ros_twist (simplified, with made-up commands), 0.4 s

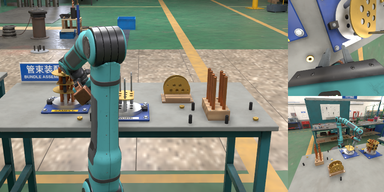R 476 -82 80, -7 -49 -87, -34 -81 48, 36. Base. Camera -1176 277 680, 89 -32 -32, -34 -94 0

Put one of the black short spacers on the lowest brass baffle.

twist: {linear: {x: -0.017, y: 0.036, z: 0.002}, angular: {x: 0.65, y: -0.13, z: -0.19}}
gripper: {position: 0.036}
cmd_vel: {linear: {x: 0.000, y: 0.000}, angular: {z: 0.000}}
